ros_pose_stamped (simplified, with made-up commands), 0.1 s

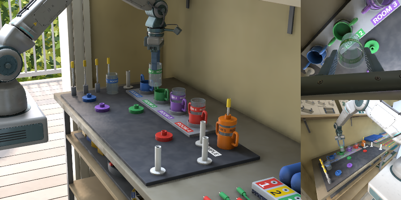R 665 116 185, 0 0 -100, -59 -81 0, 52. Base. Camera -119 -1502 656, 40 86 -33, 91 -42 0
pose: {position: {x: 0.6652, y: 0.1160, z: 0.1849}, orientation: {x: 0.950, y: -0.311, z: -0.002, w: 0.002}}
gripper: {position: 0.0523}
base: {forward: 0.0000, left: 0.0000, turn_left: 0.000}

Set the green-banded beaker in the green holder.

pose: {position: {x: 0.6905, y: 0.1240, z: 0.1858}, orientation: {x: 0.948, y: -0.317, z: -0.001, w: 0.000}}
gripper: {position: 0.0505}
base: {forward: -0.0001, left: 0.0000, turn_left: 0.000}
